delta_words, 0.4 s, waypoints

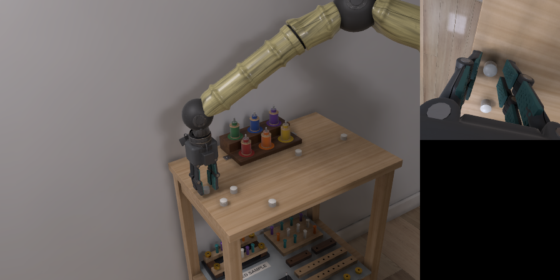R -77 744 1024, 0 100 0, 88 0 47, 36. Base. Camera 776, -4 50 86, 100 8 0

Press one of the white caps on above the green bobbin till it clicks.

R down 11 tipaway 0 B500500500
